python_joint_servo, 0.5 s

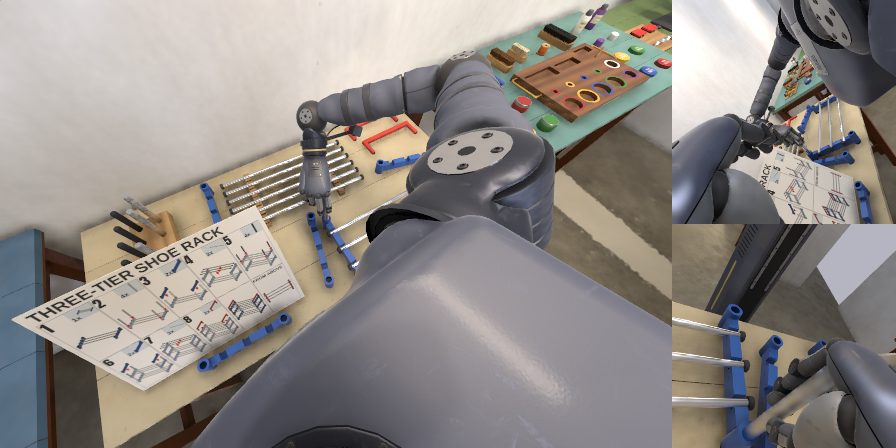R joints 54 67 -80 98 119 -83 -109, 333 -290 118, -15 10 -98, -65 74 17, 7, tips 14 36 123, 24 58 125, 6 58 125, -10 43 56, -22 42 51. L joints -2 53 41 128 138 -104 -40, 249 283 407, -4 -42 -90, 8 90 -43, 96, tips 15 12 123, 21 -106 124, 4 -106 125, -13 -107 122, -28 -104 102. Torso joints 693. Base. Head -50 63. Camera 89 -46 684, 29 -35 -89, -76 -64 0
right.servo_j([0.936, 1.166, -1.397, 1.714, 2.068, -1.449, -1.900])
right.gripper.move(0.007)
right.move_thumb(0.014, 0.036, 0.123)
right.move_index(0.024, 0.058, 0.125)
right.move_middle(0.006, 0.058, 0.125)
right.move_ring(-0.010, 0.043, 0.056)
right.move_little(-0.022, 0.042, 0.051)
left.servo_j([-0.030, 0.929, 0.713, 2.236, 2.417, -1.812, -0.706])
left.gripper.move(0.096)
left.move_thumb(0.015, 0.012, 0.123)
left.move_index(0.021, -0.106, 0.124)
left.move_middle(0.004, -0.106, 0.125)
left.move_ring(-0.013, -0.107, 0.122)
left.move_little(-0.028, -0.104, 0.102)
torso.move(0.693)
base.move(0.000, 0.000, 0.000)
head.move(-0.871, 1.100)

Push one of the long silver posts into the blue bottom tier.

right.servo_j([0.908, 1.138, -1.413, 1.667, 2.040, -1.430, -1.929])
right.gripper.move(0.000)
right.move_thumb(0.015, 0.044, 0.121)
right.move_index(0.022, 0.053, 0.123)
right.move_middle(0.006, 0.054, 0.123)
right.move_ring(-0.010, 0.044, 0.056)
right.move_little(-0.021, 0.041, 0.052)
left.servo_j([-0.030, 0.928, 0.712, 2.237, 2.416, -1.812, -0.707])
torso.move(0.691)
base.move(0.000, 0.000, 0.001)
